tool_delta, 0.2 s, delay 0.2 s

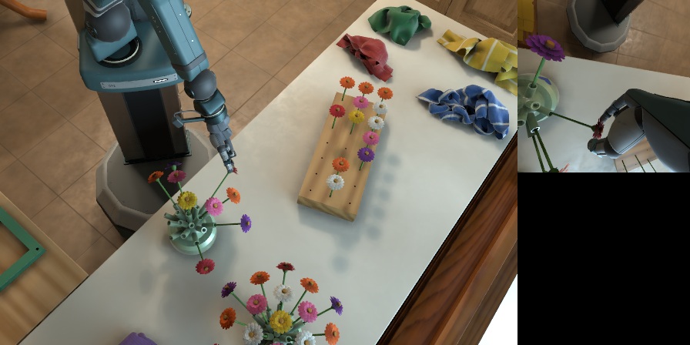R -45 1036 615, 35 50 -79, 9 82 56, 23, tips 15 19 124, 16 71 125, 7 44 67. Base. Camera 1177, 2 87 50, 100 -3 0

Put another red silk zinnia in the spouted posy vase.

R512499512501503502486t500505499i500495499m500500500
